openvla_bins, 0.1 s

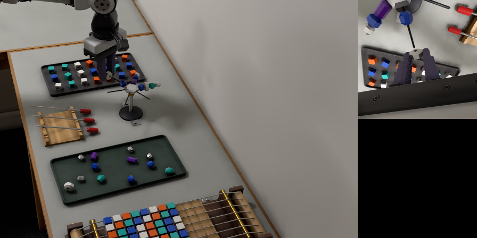R -194 -123 1452, -6 77 63, -64 46 -62, 20. Base. Camera 930, 7 -77 -64

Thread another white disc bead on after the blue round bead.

130 128 127 128 128 128 0 128 128 128
